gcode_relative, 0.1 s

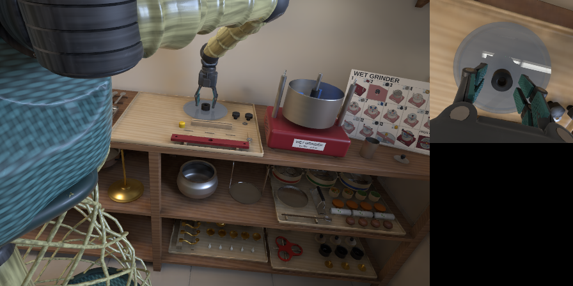R 808 163 50, -1 0 -100, 55 -84 0, 65. Base. Camera -118 -574 581, 69 49 -54, 63 -77 10

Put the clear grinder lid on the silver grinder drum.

G91 G1 X-0.2 Y-0.2 Z-3.2
